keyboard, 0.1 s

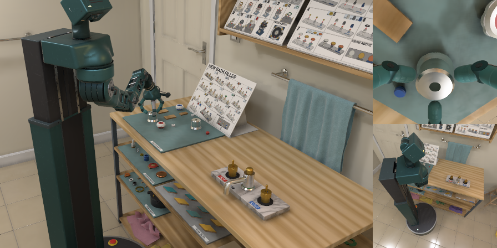R -172 851 1938, 0 100 0, -72 0 -69, 52, tips 0 -34 139, 30 17 140, -30 17 140. Base. Camera 899, 1 42 91, 100 -1 0

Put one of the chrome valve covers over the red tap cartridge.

> f4
